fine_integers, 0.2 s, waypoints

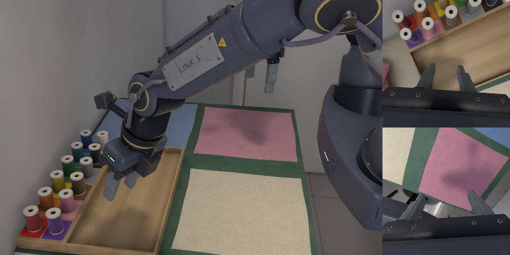R 323 -115 172, 0 0 -100, 48 -88 0, 83. L 570 230 93, 36 -10 -93, -48 -87 -10, 42. Base. Camera 365 810 570, 11 -86 -50, -99 -13 1
32295,-11451,17219,30418,7823,-66,8300,57026,22964,9279,-29797,7945,-5984,4231,0,0,0

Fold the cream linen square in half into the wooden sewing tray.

32637,-8711,15840,29698,10197,15,8050,53711,23063,8936,-29226,10323,-5023,4381,8,7,3
